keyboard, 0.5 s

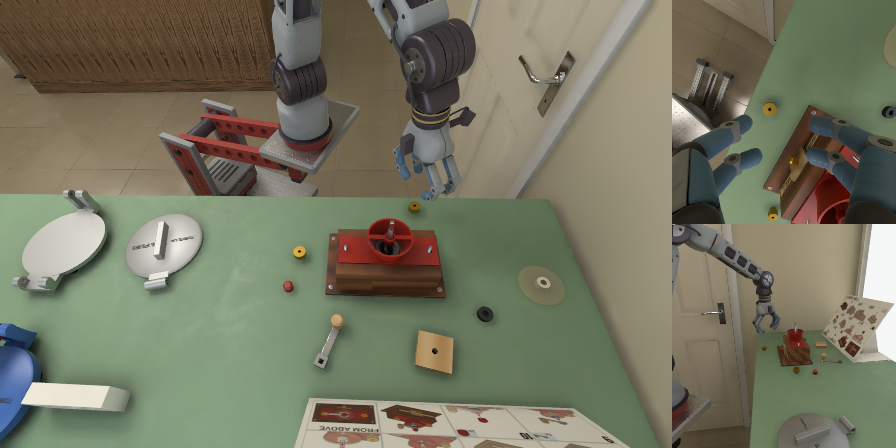R 157 475 435, 10 99 -4, 43 -8 -90, 59, tips 19 -42 144, 18 33 134, -18 32 133, -18 -32 133. Camera 593, -3 81 58, 100 4 0

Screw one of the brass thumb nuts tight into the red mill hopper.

> d12 f58 w27 i2 q8 j5 x24 thumb 0 11 -5 index 0 -11 -4 middle 0 -12 -4 ring 0 11 -5
